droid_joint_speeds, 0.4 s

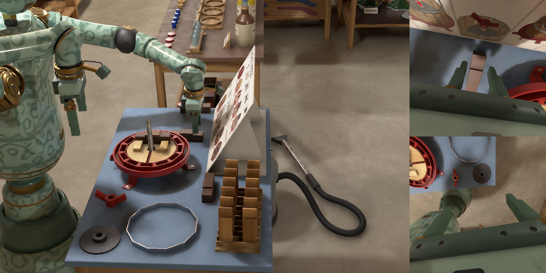R joints 25 128 2 126 164 -103 61, 302 -367 1182, 0 0 -100, 0 -100 0, 110. L joints 82 11 -87 54 -132 97 4, 592 98 858, 0 0 -100, -18 -98 0, 42. Torso joints 322. Base. Camera 602 -1648 1915, 1 85 -53, 100 -4 -4

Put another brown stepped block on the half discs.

[0.00, 0.00, 0.00, 0.00, 0.00, 0.00, 0.00, 0.00, -0.10, -0.05, 0.00, -0.13, 0.00, -0.13, -0.01, 0.62, 0.000, 0.000, 0.000, 0.000]
